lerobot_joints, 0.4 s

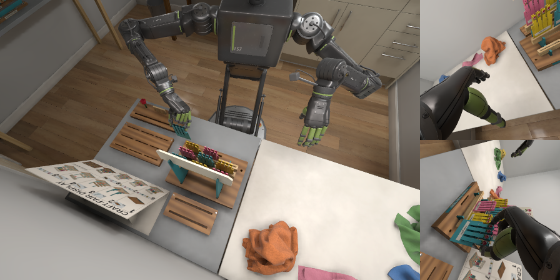R joints 72 74 -75 121 80 -37 -44, 484 -228 190, 62 -6 -78, 16 99 6, 32, tips 15 15 124, 15 79 125, 7 45 63, -10 42 56, -22 42 51. L joints 52 56 -31 129 57 -102 50, 435 249 235, 0 0 -100, -100 0 0, 96, tips 15 12 123, 21 -106 124, 4 -106 125, -13 -107 122, -28 -104 102. Torso joints 416. Base. Camera 870 13 876, -45 -13 -88, -21 98 -3
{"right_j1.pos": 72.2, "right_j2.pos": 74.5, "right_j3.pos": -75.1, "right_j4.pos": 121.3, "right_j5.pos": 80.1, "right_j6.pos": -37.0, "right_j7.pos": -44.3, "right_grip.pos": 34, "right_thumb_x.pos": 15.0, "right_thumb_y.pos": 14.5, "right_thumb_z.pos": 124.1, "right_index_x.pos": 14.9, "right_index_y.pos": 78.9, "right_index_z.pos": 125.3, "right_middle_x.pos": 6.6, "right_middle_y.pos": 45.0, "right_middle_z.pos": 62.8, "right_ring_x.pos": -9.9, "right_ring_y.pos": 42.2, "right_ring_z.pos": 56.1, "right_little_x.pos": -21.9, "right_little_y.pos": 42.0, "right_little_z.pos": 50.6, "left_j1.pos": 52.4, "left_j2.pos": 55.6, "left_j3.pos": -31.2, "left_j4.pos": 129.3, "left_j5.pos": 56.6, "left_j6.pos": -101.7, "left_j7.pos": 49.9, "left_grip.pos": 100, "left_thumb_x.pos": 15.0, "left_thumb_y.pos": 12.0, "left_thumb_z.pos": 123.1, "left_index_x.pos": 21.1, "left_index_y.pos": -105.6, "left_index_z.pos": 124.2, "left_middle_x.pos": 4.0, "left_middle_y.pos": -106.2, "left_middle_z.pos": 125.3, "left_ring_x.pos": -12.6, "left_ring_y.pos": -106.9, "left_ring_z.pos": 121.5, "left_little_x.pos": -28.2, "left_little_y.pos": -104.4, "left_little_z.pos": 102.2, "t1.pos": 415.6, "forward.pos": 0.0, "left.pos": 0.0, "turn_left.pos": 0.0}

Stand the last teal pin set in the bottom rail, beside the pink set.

{"right_j1.pos": 72.8, "right_j2.pos": 61.4, "right_j3.pos": -73.9, "right_j4.pos": 122.0, "right_j5.pos": 64.0, "right_j6.pos": -44.0, "right_j7.pos": -25.4, "right_grip.pos": 18, "right_thumb_x.pos": 15.9, "right_thumb_y.pos": 28.0, "right_thumb_z.pos": 122.2, "right_index_x.pos": 16.1, "right_index_y.pos": 65.3, "right_index_z.pos": 123.5, "right_middle_x.pos": 6.6, "right_middle_y.pos": 45.1, "right_middle_z.pos": 62.7, "right_ring_x.pos": -10.4, "right_ring_y.pos": 41.7, "right_ring_z.pos": 56.9, "right_little_x.pos": -21.5, "right_little_y.pos": 42.0, "right_little_z.pos": 50.4, "left_j1.pos": 52.4, "left_j2.pos": 55.6, "left_j3.pos": -31.2, "left_j4.pos": 129.3, "left_j5.pos": 56.7, "left_j6.pos": -101.7, "left_j7.pos": 49.9, "left_grip.pos": 100, "left_thumb_x.pos": 15.0, "left_thumb_y.pos": 12.0, "left_thumb_z.pos": 123.1, "left_index_x.pos": 21.1, "left_index_y.pos": -105.6, "left_index_z.pos": 124.2, "left_middle_x.pos": 4.0, "left_middle_y.pos": -106.2, "left_middle_z.pos": 125.3, "left_ring_x.pos": -12.6, "left_ring_y.pos": -106.9, "left_ring_z.pos": 121.5, "left_little_x.pos": -28.2, "left_little_y.pos": -104.4, "left_little_z.pos": 102.2, "t1.pos": 415.7, "forward.pos": 0.1, "left.pos": 0.2, "turn_left.pos": 0.0}
